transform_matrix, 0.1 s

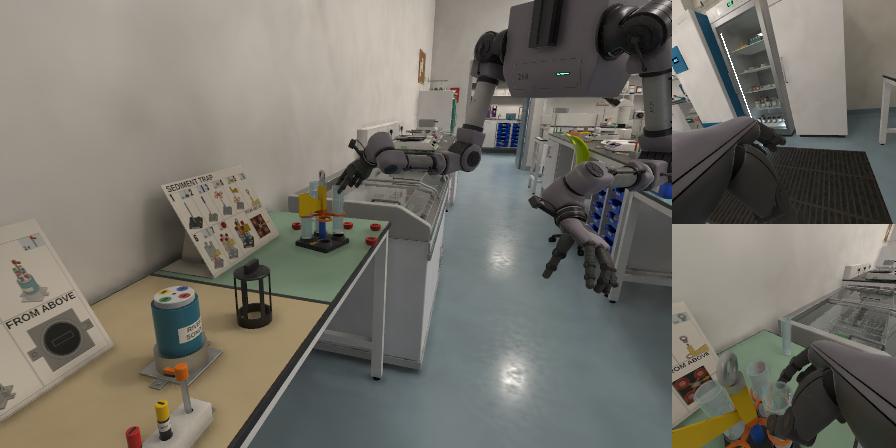R 494 -427 1001, 56 -17 -81, -37 -93 -7, 21, tips 15 21 124, 22 69 125, 5 45 63, -12 43 56, -28 40 51. L 325 316 931, 44 12 -89, -16 -96 -21, 96, tips 15 12 123, 26 -105 124, 5 -106 125, -16 -106 122, -40 -102 103. Base. Camera 1110 779 1284, -43 -86 -29, -89 45 0
right matrix: 0.742 -0.372 0.557 0.494 -0.339 -0.926 -0.166 -0.427 0.577 -0.066 -0.814 1.001; gripper: 0.021; thumb: 0.015 0.021 0.124; index: 0.022 0.069 0.125; middle: 0.005 0.045 0.063; ring: -0.012 0.043 0.056; little: -0.028 0.040 0.051
left matrix: 0.883 -0.163 0.440 0.325 -0.239 -0.963 0.123 0.316 0.404 -0.214 -0.889 0.931; gripper: 0.096; thumb: 0.015 0.012 0.123; index: 0.026 -0.105 0.124; middle: 0.005 -0.106 0.125; ring: -0.016 -0.106 0.122; little: -0.040 -0.102 0.103
base: 0.000 0.000 0.000

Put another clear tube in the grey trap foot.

right matrix: 0.742 -0.371 0.559 0.494 -0.338 -0.926 -0.165 -0.427 0.579 -0.067 -0.813 0.987; gripper: 0.006; thumb: 0.018 0.038 0.121; index: 0.021 0.053 0.121; little: -0.027 0.040 0.051
left matrix: 0.883 -0.163 0.441 0.325 -0.239 -0.963 0.123 0.315 0.405 -0.214 -0.889 0.931
